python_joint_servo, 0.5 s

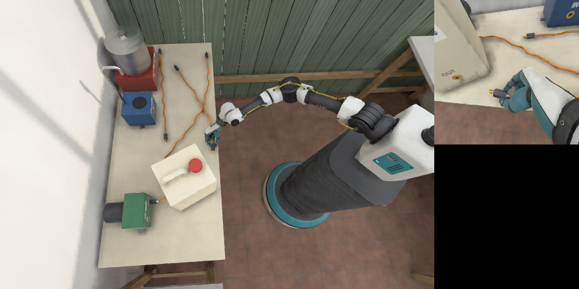R joints -12 69 70 97 -32 36, 394 -637 869, 39 55 -74, 59 -76 -26, 7, tips 16 31 124, 16 62 125, 7 45 62, -10 43 56, -22 42 51. Torso joints 396. Base. Camera 702 -328 2021, -26 -24 -93, -70 71 2
arm.servo_j([-0.207, 1.196, 1.217, 1.684, -0.567, 0.623])
arm.gripper.move(0.007)
arm.move_thumb(0.016, 0.031, 0.124)
arm.move_index(0.016, 0.062, 0.125)
arm.move_middle(0.007, 0.045, 0.062)
arm.move_ring(-0.010, 0.043, 0.056)
arm.move_little(-0.022, 0.042, 0.051)
torso.move(0.396)
base.move(0.000, 0.000, 0.000)

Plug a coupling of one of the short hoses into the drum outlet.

arm.servo_j([-0.172, 1.066, 1.365, 1.069, -0.546, 1.245])
arm.gripper.move(0.000)
arm.move_thumb(0.019, 0.045, 0.120)
arm.move_index(0.018, 0.050, 0.121)
arm.move_little(-0.021, 0.041, 0.051)
